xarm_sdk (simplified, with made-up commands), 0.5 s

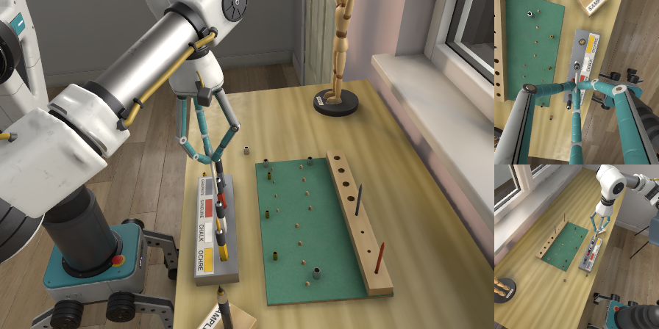R 463 -291 971, 0 0 -100, -93 36 0, 2, tips 0 -8 199, 6 4 199, -6 3 199. Base. Camera 499 -843 1411, 4 76 -65, 99 -12 -8
arm.set_servo_cartesian([462.6, -291.0, 970.8, 179.9, 0.0, -111.2])
arm.set_gripper_position(8)
arm.move_thumb(0.0, -8.0, 198.9)
arm.move_index(6.3, 3.6, 199.2)
arm.move_middle(-5.7, 3.1, 199.3)
base.move(0.0, 0.0, 0.0)

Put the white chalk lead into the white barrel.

arm.set_servo_cartesian([463.1, -301.1, 965.9, 179.9, 0.0, -111.0])
arm.set_gripper_position(0)
arm.move_thumb(0.0, -2.6, 197.3)
arm.move_index(-1.6, -0.5, 195.8)
arm.move_middle(2.5, -1.4, 196.1)
base.move(0.1, 0.0, 0.0)
